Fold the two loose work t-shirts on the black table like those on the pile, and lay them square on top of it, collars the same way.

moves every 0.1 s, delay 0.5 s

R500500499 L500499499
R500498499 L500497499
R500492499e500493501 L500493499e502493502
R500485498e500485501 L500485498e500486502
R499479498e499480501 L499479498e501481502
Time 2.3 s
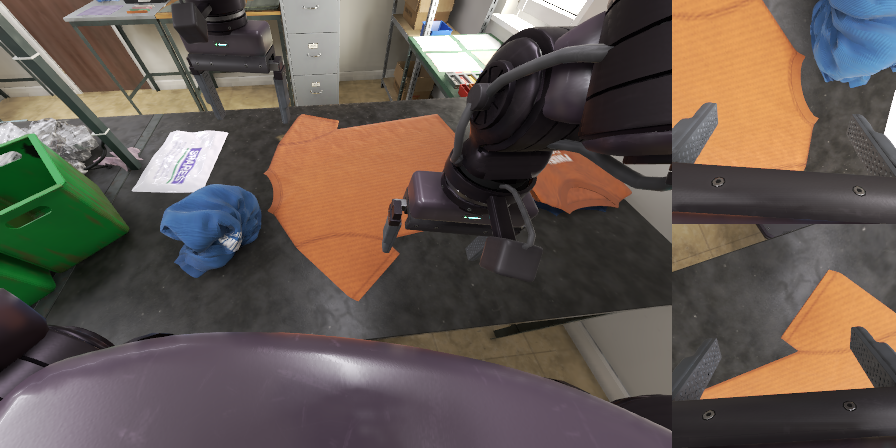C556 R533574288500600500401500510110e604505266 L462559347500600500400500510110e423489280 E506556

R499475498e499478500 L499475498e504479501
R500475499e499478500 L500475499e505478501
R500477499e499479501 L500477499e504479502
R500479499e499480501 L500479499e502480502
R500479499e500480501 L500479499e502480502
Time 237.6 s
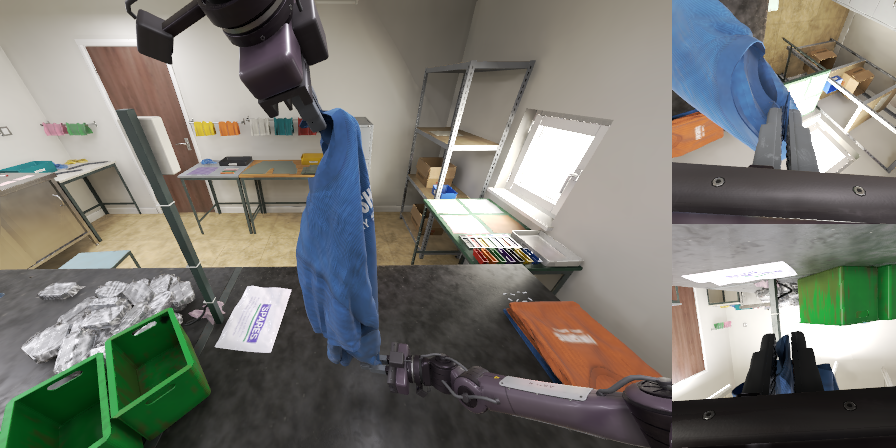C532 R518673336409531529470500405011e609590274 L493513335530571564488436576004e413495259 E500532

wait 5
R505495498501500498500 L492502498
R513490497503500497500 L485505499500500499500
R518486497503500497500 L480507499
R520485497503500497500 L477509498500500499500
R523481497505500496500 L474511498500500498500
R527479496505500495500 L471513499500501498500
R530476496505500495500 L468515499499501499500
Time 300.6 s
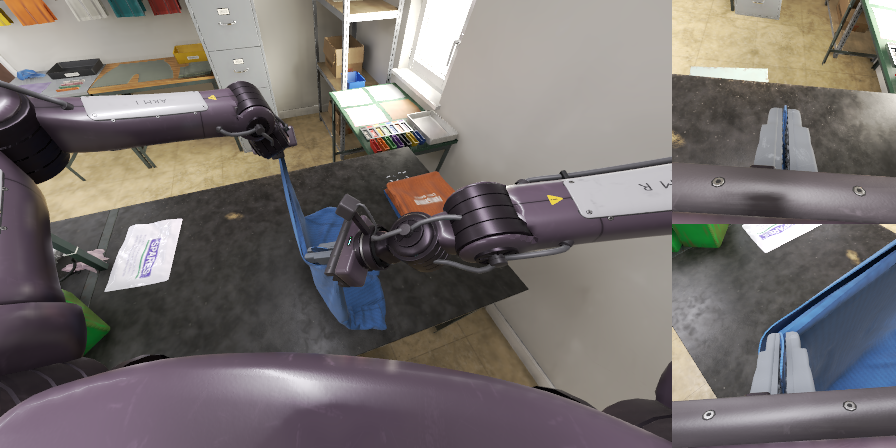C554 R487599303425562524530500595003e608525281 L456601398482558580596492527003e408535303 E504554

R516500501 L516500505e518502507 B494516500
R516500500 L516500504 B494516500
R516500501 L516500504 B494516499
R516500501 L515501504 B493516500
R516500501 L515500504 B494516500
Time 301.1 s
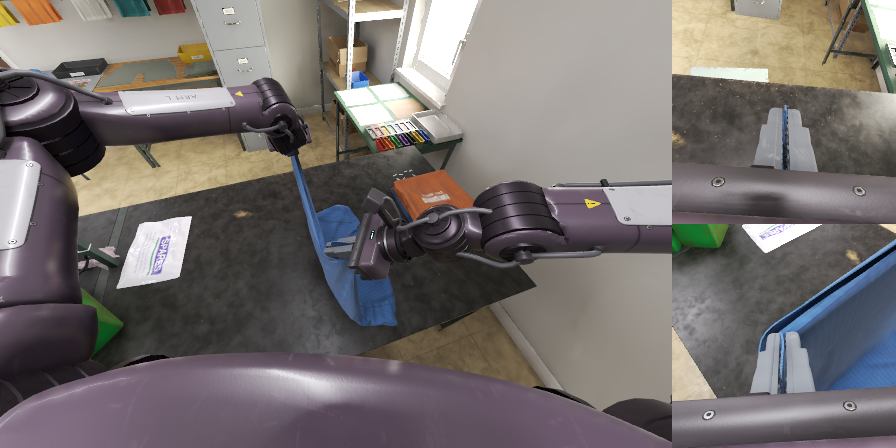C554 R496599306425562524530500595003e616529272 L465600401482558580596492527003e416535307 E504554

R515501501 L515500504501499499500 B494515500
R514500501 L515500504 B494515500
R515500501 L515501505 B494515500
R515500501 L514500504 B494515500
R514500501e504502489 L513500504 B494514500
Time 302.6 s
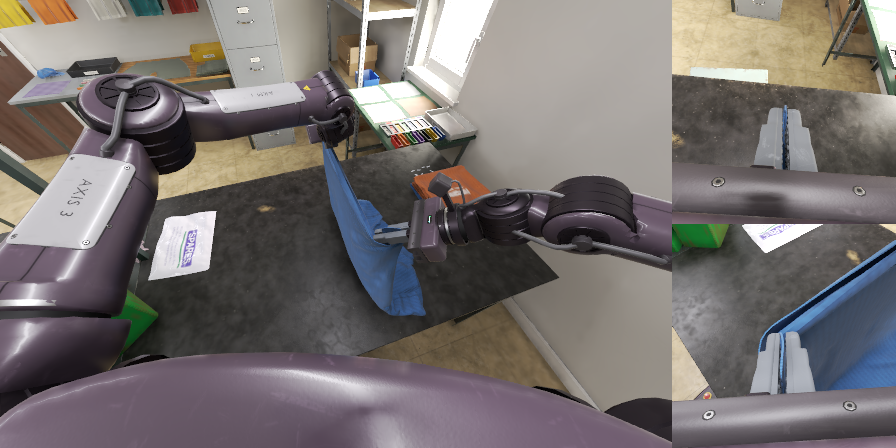C554 R521599314425562524530500595003e629539248 L489600409482557580596492527003e441539314 E504554

R509500500 L507502503 B496510500
R508499500 L507502503 B496509500
R507499499 L507501502 B497509500
R508500499 L507501501 B497509500
R507500499 L505501501 B497508500
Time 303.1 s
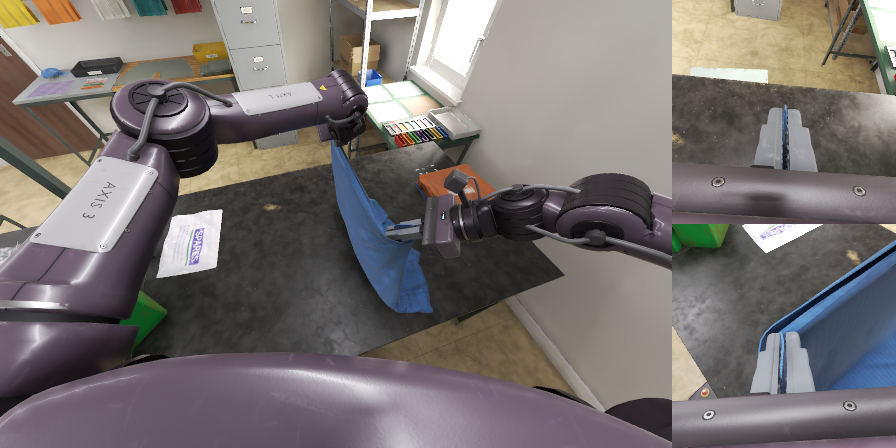C554 R527599316425562524530500595003e630543243 L496600411482557580596492527003e448540314 E504554

R506499499 L504501502 B497507500
R505499498 L504501502 B497506500
R505499498 L504501501 B497506500
R505500499 L503501500 B498505500
R503500498 L503501500 B498505500
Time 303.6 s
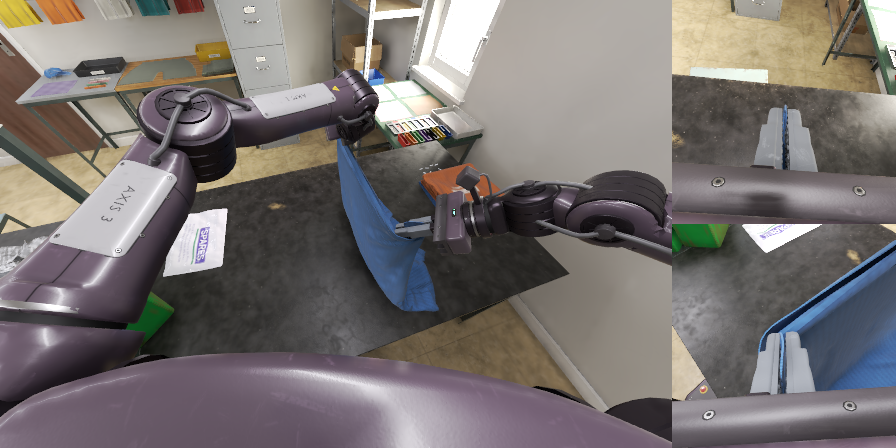C554 R532600317425562524530500595003e630545240 L501600413482557580596492527003e454542313 E504554

R502500498 L502502501 B498504500
R502499498 L501502501 B499504500
R502499497 L500501500 B499503500
R501500497 L500501500 B499503500
R500500497
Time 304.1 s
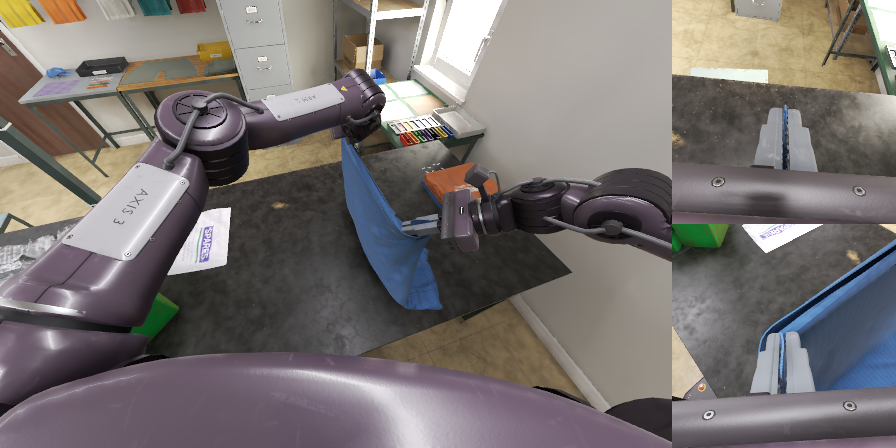C554 R535599319425562524530500595003e630546239 L504600414482557580596492527003e458543313 E504554

L498501499
R500500497
hold
hold
R498499496
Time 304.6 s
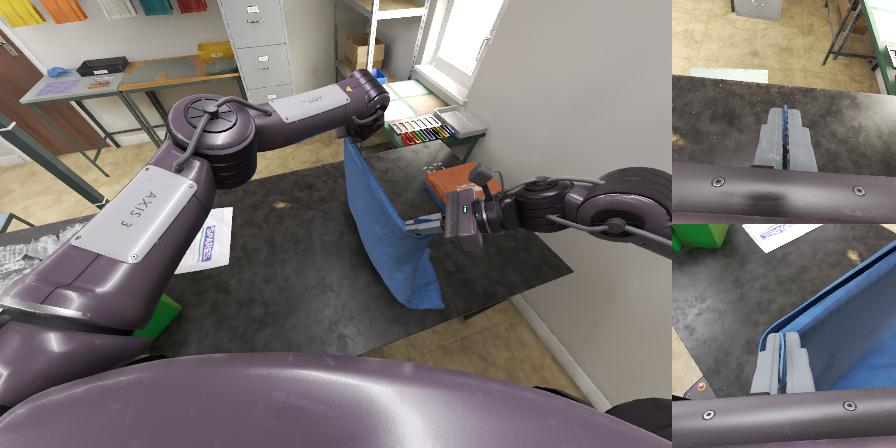C554 R537599319425562524530500595003e630546238 L506600415482557580596492527003e460544312 E504554

hold
hold
hold
L497501499
hold
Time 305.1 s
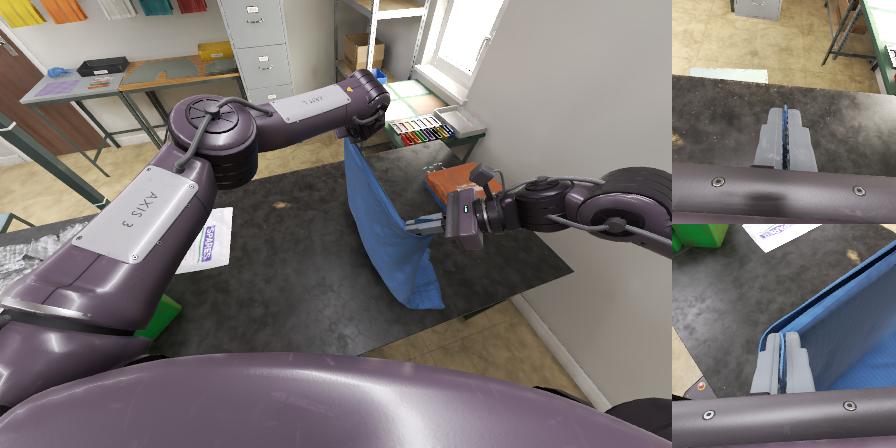C554 R537600319425562524530500595003e630547237 L506600415482557580596492527003e460544312 E504554

hold
R499499498500500500500 L498499498500500500500
hold
hold
R498500497
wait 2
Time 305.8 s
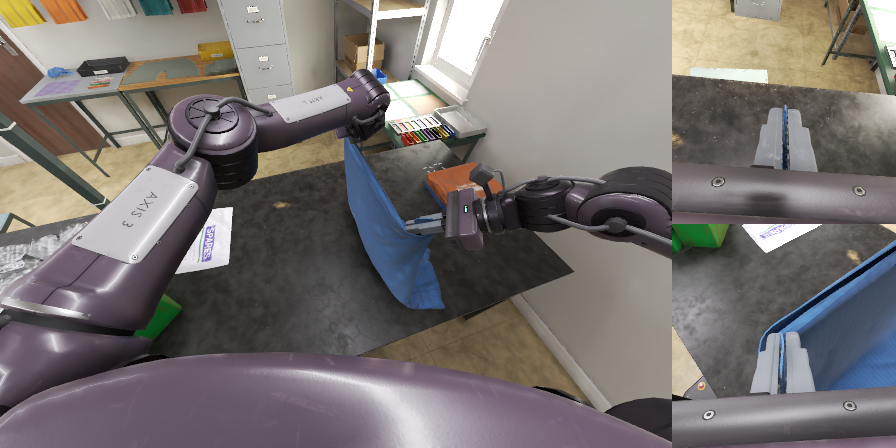C554 R537599319425562524531500595003e630547237 L506600415482557580596492527003e461544312 E504554

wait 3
R495503495 L494504497
R492506494499499499500 L490507496500500499500
R489509494499498498500 L487510496499500498500
R486511494e498498514 L485512495499500498500
R484513493e499501513 L483515494499500498500
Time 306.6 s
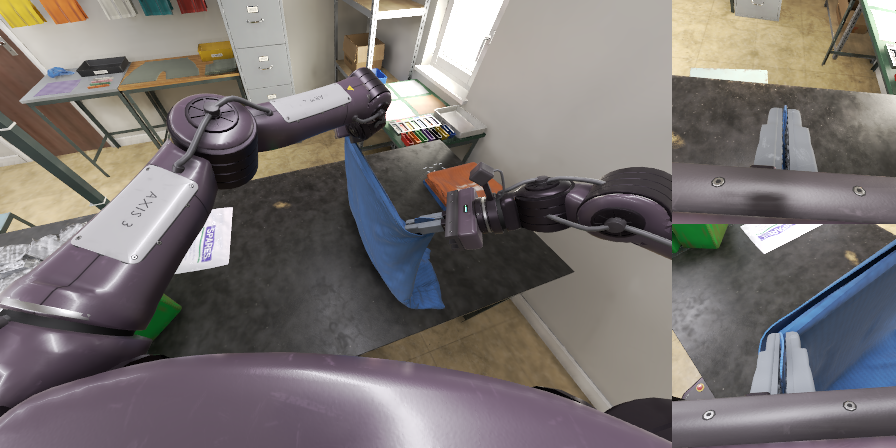C554 R537599319425562524531500595003e630547237 L506600415482557580596493527003e461544312 E504554

R483515491499499498500e498500516 L482516493499500497500
R481517491499498498500e495499522 L481517492499501497500
R479519490499498498500 L479520492498501497500
R477521490499498498500 L477522491498501497500
R476523490499498497500 L476523491498501497500
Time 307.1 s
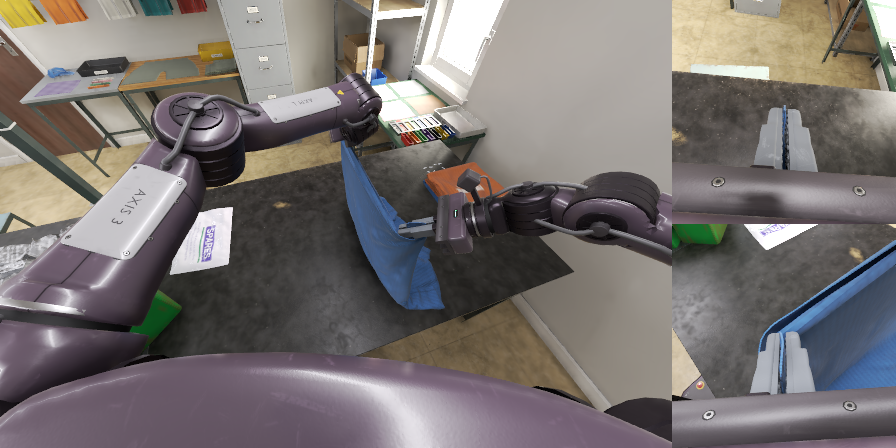C554 R533603319426563523530499595003e629545241 L503603413484558580596491526003e455544313 E504554

R475523490499498497500 L475524491498501496500
R475523489499498497500 L475524490498501496500
R475523489499498498500 L475523490498501496500
R476523489499498498500 L475523490498501497500
R476523489499498497500e482502534 L476524490498501497500
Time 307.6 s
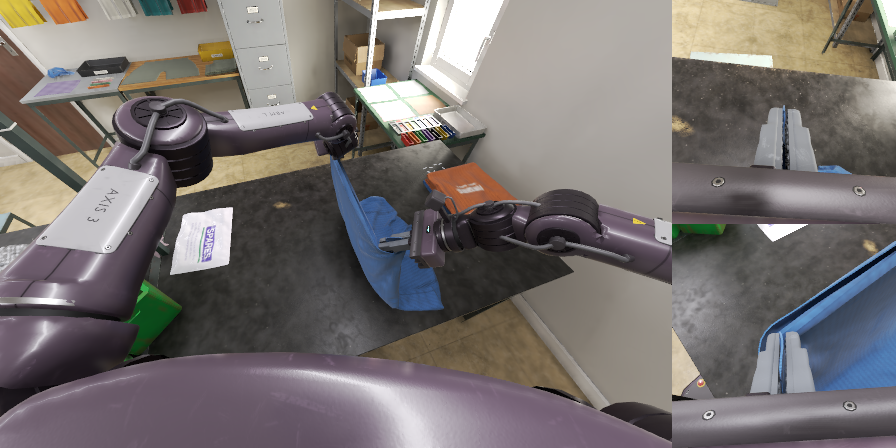C554 R523613315427565521528500596003e627546251 L493613410487561578596488525003e441545314 E504554

R475522489499498497500 L476524490498501496500
R475523489499498498500 L476523491498501496500
R475523490499498498500 L476523491498501497500
R476523489499498497500 L476523490498501497500
R476522489499498497500 L476523490498500498500
